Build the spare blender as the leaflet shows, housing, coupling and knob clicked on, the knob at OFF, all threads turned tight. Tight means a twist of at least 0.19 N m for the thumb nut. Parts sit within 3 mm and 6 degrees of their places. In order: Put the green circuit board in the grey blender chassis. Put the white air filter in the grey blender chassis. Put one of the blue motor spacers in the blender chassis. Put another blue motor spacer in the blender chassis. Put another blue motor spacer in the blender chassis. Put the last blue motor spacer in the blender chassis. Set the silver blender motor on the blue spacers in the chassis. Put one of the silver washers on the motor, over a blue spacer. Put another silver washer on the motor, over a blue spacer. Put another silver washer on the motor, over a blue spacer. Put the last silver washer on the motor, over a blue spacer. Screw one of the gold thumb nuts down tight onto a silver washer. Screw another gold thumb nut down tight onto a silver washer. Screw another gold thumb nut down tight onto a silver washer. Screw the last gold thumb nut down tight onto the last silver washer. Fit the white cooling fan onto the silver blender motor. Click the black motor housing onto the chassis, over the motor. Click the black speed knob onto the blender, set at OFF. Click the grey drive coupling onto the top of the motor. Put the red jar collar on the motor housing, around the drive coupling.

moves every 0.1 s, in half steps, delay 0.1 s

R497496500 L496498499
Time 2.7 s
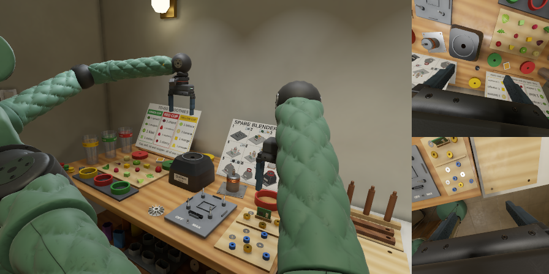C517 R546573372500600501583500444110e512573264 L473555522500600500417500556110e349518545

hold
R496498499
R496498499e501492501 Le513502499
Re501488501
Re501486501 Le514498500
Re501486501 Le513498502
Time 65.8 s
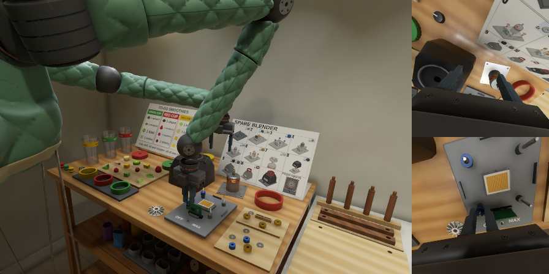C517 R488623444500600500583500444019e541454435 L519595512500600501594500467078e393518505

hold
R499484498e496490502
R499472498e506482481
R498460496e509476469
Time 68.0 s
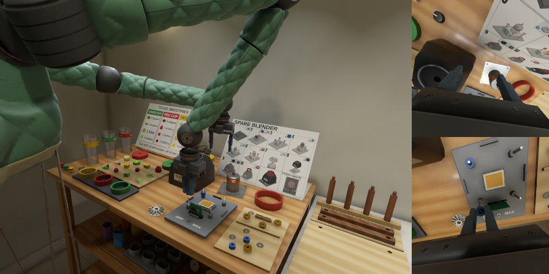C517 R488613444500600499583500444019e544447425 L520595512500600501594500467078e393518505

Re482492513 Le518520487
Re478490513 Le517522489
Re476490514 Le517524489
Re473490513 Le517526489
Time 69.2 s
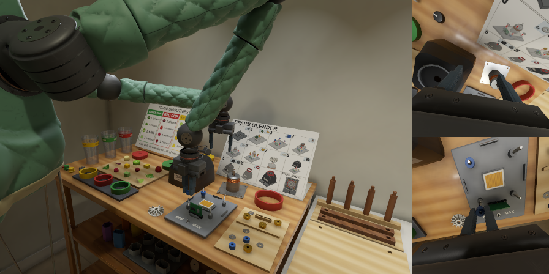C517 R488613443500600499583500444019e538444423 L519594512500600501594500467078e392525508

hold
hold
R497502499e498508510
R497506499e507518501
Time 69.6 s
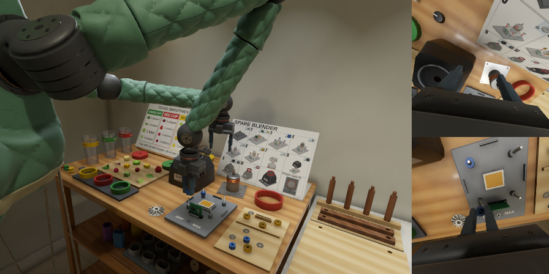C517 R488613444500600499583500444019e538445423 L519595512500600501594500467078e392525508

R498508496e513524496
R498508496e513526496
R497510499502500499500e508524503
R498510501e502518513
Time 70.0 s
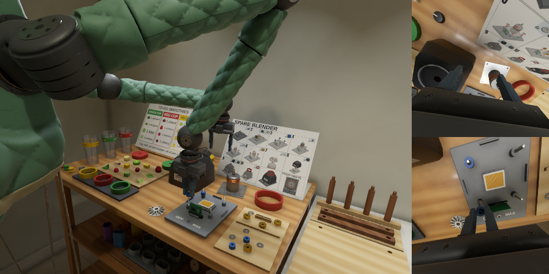C517 R488615444500600499583500444019e542449419 L520595512500600501594500467078e392525508

R497508499
R495508498
R496510497
R497510499
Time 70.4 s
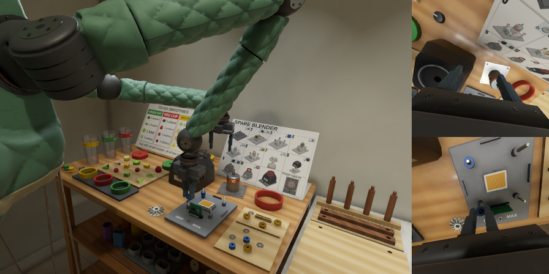C517 R487618444500600500583500444019e544453418 L519595513500600501594500467078e392525508

R499508498
R496508497
R496510497
R496510497
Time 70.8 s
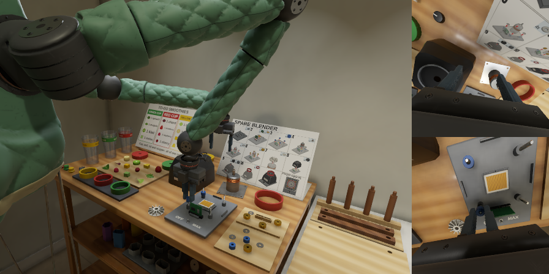C517 R488620444500600500583500444019e545455419 L520595512500600501594500467078e392525508

R498508496
R496508497
R496510497
R497510499
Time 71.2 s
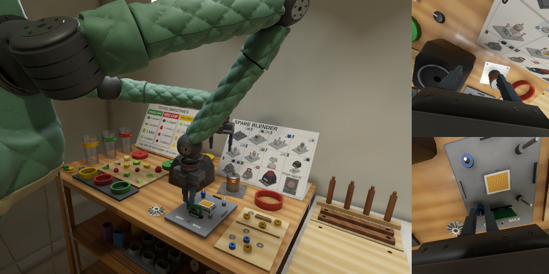C517 R488623444500600500583500444019e546458419 L519595512500600501594500467078e392525508

R497508499
R496506497
hold
R499500498
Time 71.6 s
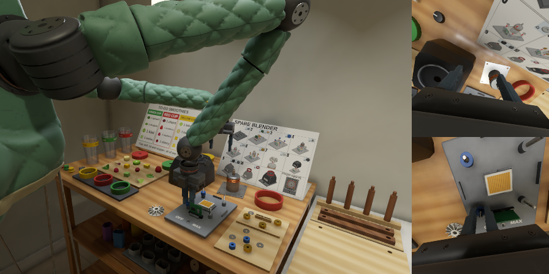C517 R488625444500600500583500444019e546461419 L520595512500600501594500467078e392525508

hold
hold
R496500497499500498510 L488498488500500500496
R496498497 L476498478
R496488497 L453500463500504500500
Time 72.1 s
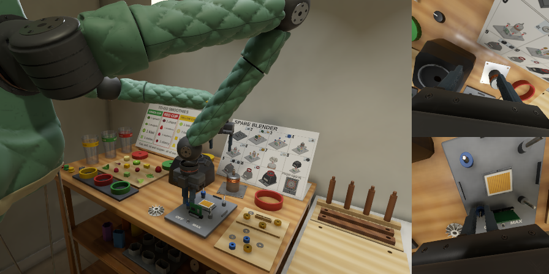C517 R488625444500600500583500444019e546461419 L519595512500600501594500467078e392526509

R498472496e485470510 L433502446499506498500
R499448494e479440502 L420502433499506498500
R503430487500502500500e487432469 L413504427500506500500
R522430464500506500500e501438426 L411504424498506501500
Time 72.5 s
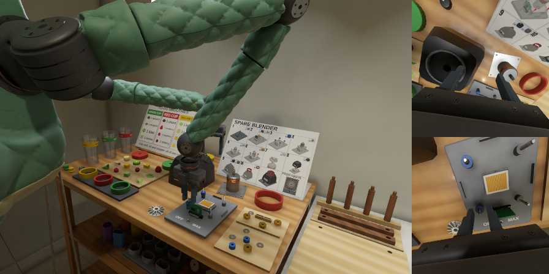C517 R488620444500600500583500444029e545455418 L507596502501600501593499464074e380528516

R542446437500510500504e503444411 L410506422498508501500
R557470421500512500500e502454419 L412506421499508503500
R561488416499514498500e500466433 L413506425499508503500
R565496414499514498500e498472438 L410508426498506501500
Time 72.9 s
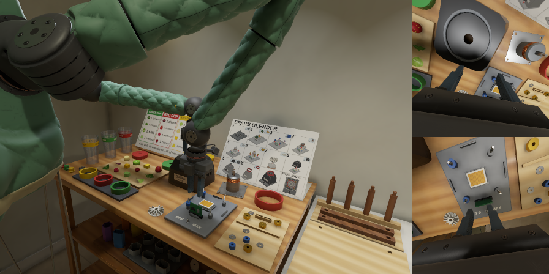C517 R495608433500600500580500439033e546444397 L489597486501600501591500459074e367530523

R563498415499514498500e494472447 L408508427498506501500
R562498413499514498500e489470456 L408506427498508501500
R562498413499514498500e488474463 L409506425500508500500
R559506417499514498500e494486470 L411506424500508500500
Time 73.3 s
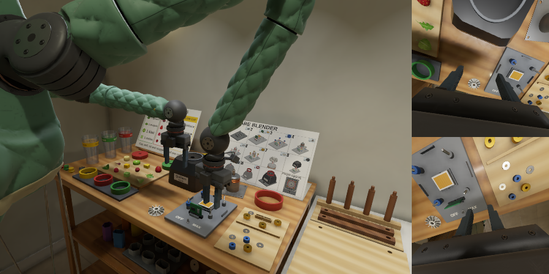C517 R509608416500600501573501431033e546438381 L470599471501600500589499454074e357533527

R557516421497512499500e502502472 L408508423499506503500
R543534438497510499500e516530479 L412512425499506503500
R529546459e526550485 L413520427498508501500
R516548479499504498500e530558492 L421538434498508501500
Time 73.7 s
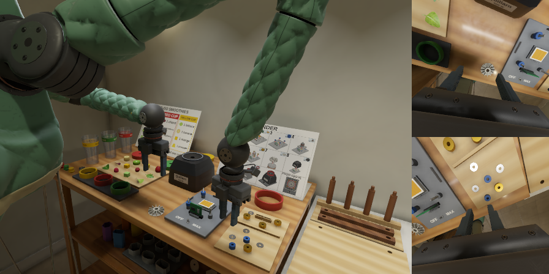C517 R520612400500600500567500425033e546437370 L452601455501600500587500450074e349536528

R505540488e525552497 L431554443
R498526496 L450566458500504500500
R496516497 L467570474
R497504499 L482560487
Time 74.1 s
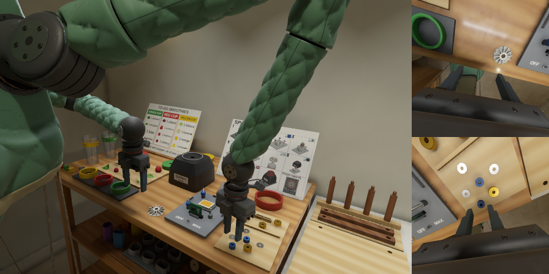C517 R523621397500600500565500424033e551447366 L438612444501600500585499447074e345544527

R496500497 L492548493
L496534496
L497518499
L498506501
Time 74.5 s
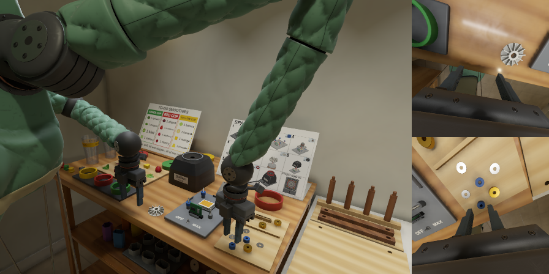C517 R523622397500600500565499424033e551449365 L436623442500600500584499446074e343550525

hold
hold
hold
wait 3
R498506496500502500500
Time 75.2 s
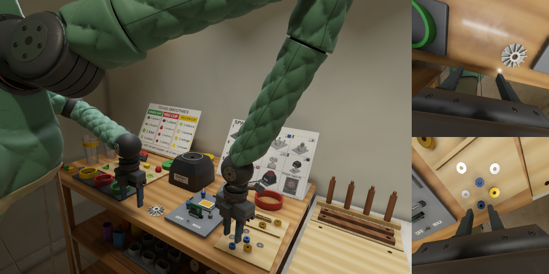C517 R523622398500600500565499424033e551449365 L436624442500600500584499446074e343551525

R500518496500506500500
R500528496
R498530496500504500500
R498524496
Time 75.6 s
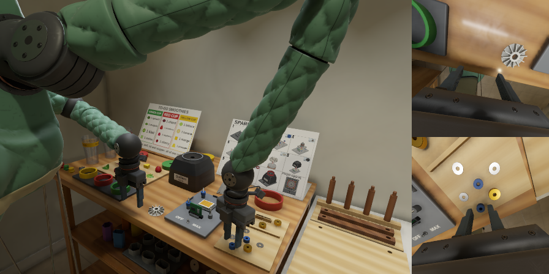C517 R523627397500600500563500422033e553453363 L436624442500600500584499446074e343551525

R498512496
R496502497
R495498498
hold
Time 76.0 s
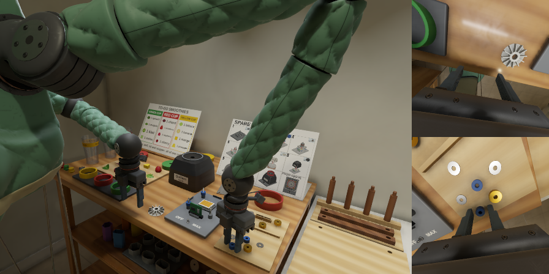C517 R523630397500600500562500422033e555458362 L436624442500600500584499446074e343551525

R496498497502500499480
hold
R498496496500500500500
hold
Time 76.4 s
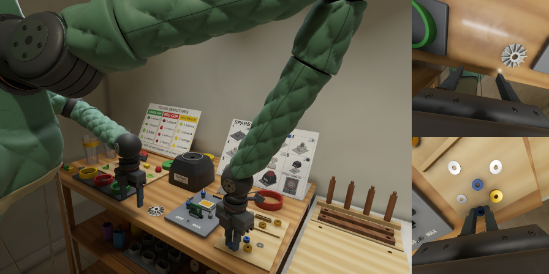C517 R523630397500600500562500422019e555459361 L436624442500600500584499446074e343551525

hold
R496498497500500500494
hold
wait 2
R496482497
